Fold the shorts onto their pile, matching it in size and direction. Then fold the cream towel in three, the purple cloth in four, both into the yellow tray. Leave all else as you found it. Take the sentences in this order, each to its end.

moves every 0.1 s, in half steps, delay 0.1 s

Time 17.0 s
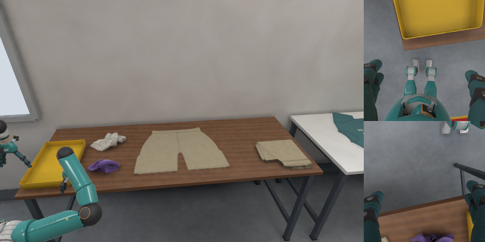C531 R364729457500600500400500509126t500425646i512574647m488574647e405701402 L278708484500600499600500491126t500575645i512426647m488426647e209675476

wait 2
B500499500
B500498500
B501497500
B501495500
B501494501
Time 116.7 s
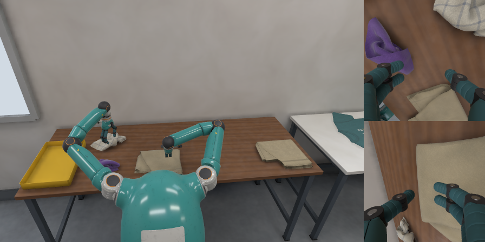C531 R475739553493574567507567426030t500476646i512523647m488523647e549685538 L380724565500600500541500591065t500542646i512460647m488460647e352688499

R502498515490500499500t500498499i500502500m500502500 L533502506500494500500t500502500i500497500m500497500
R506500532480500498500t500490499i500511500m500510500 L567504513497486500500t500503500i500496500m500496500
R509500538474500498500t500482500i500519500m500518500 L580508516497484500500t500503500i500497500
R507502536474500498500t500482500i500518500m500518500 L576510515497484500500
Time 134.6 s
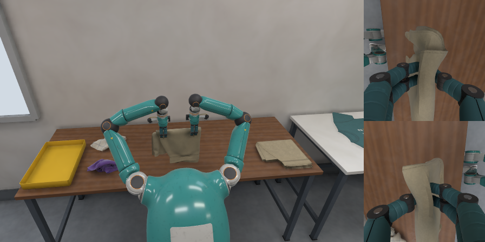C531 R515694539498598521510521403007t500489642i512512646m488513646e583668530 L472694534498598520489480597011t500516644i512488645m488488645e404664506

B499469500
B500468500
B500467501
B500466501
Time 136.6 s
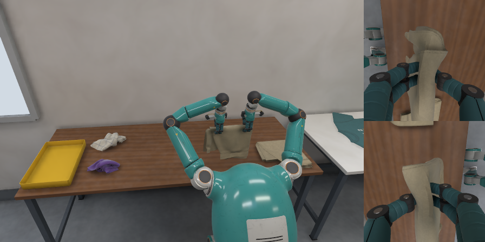C531 R596694548498598520511521403007t500489642i512512646m488513646e663668539 L552694543498598520489480597011t500516644i512488645m488488645e484664514

B500460501
B500460501
B500460501
B500461500
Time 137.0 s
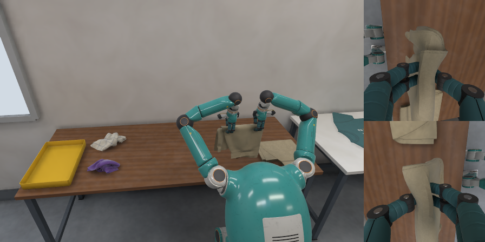C531 R613694550498598520511521403007t500489642i512512646m488513646e680668542 L570694545498598520488480597011t500516644i512488645m488488645e501664516

B500461500
B499462500
B499463501
B500463501
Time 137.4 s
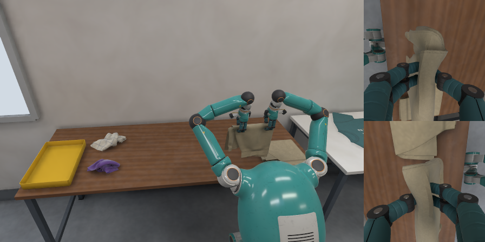C531 R630694552498598520511521403007t500489642i512512646m488513646e697668544 L587694547498598520488480597011t500516644i512488645m488488645e518664518

B500464501
B500465500
B500466500
B500466501
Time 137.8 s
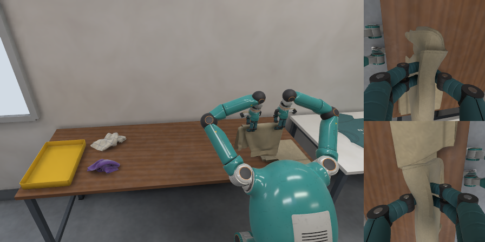C531 R645694554498598520511521403007t500489642i512512646m488513646e713668546 L602694549498598520488480597011t500516644i512488645m488488645e534664520

B500467501
B500468500
B500470500
B499471501
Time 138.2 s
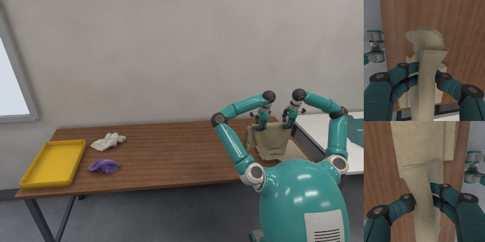C531 R659694556498598520512521403007t500489642i512512646m488513646e727668548 L616694551498598520488480597011t500516644i512488645m488488645e548664521

B499472501
B500474500
B500475500
B500476500
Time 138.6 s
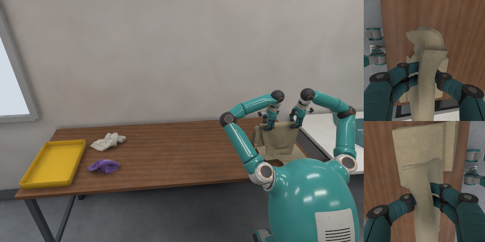C531 R671694557498598521512521403007t500489642i512512646m488513646e739668549 L628694552498598520488480597011t500516644i512488645m488488645e560664523

B500477500
B500479500
B500481501
B500483501
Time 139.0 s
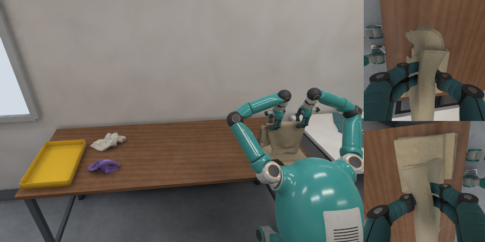C531 R681694558498598520512521403007t500489642i512512646m488513646e749668550 L637694553498598520488480597011t500516644i512488645m488488645e570664524

B500484500
B500485500
B500487500
B500489500
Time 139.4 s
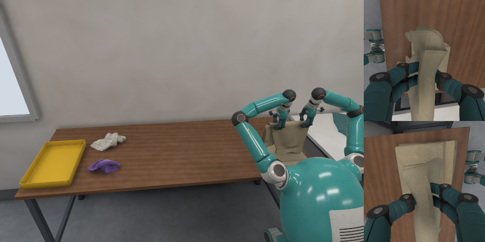C531 R687694559498598520512521403007t500489642i512512646m488513646e756668551 L644694554497598520488480597011t500516644i512488645m488488645e577664525

B500491500
B500492500
B500494500
B500496500
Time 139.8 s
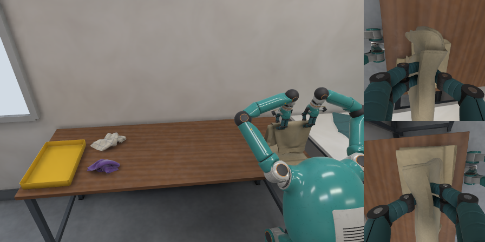C531 R691694560498598520512521403007t500489642i512512646m488513646e760668552 L648694554498598520488480597011t500516644i512488645m488488645e581664525

B500497500
hold
hold
hold
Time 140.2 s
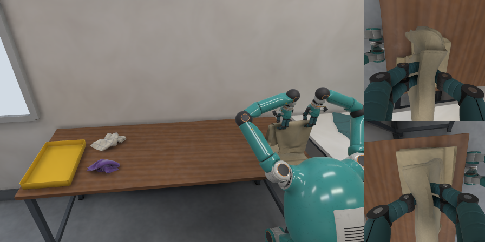C531 R692694560498598520512521403007t500489642i512512646m488513646e761668552 L649694555498598520488480597011t500516644i512488645m488488645e583664525

hold
R500500500 L500500500
hold
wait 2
R511500467504500501500 L510502468504500501500
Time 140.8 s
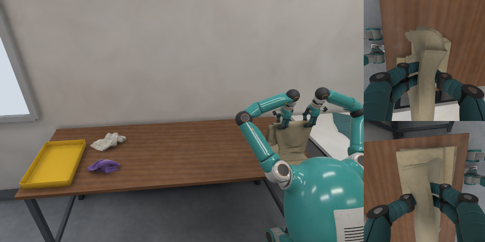C531 R692694560498598520512521403007t500489642i512512646m488513646e761668552 L649694555498598520488480597011t500516644i512488645m488488645e583664525

R523504437507500501500 L521504438507502501500
R525504431510502501500 L524504432510502501500
R523506442510502501500 L522508444510500501500
R519512455509502502500e522488479 L518514457510500501500
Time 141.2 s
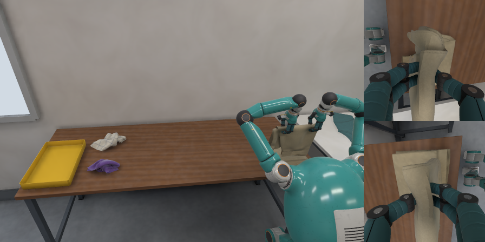C531 R696695548498596526511527404007t500489642i512512646m488513646e765666549 L653695543497596526489474596011t500516644i512488645m488488645e583662523

R516516465509500502500e520490481 L516514465510502501500e509500505
R513518471510500501500 L512516473510502501500e509504511
R509518478508502500500 L508520483508500500500
R505518488507502501500 L505520491506500500500
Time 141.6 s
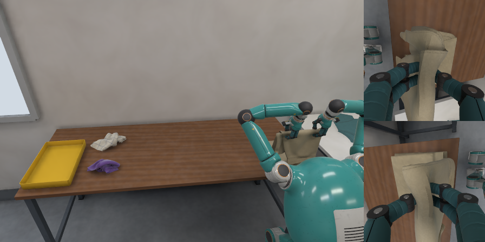C531 R699699541497594534510534407007t500489642i512512646m488513646e769664545 L656699536496594534490466594011t500516644i512488645m488488645e585660523

R501522499 L503520497504502501500
R501528514497500500500 L500526511499502501500
R498532526493500499500 L497532524493500499500
R497532533490500499500i500481491 L494534533489500498500
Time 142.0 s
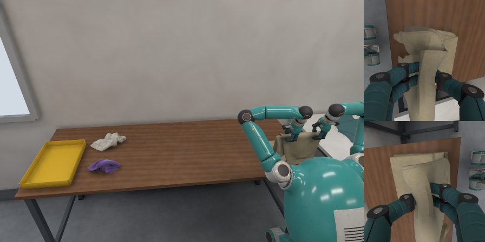C531 R700704542497594534510535407006t500489642i512512646m488513646e770666546 L656704537496594534491466593011t500516644i512488645m488488645e585661524

R496528534487500499500 L494530536489500498500
R496524537487500499500 L496524537487500499500
R496522540487500499500 L495520538487500499500
R498520541486500498500 L495520541487500499500
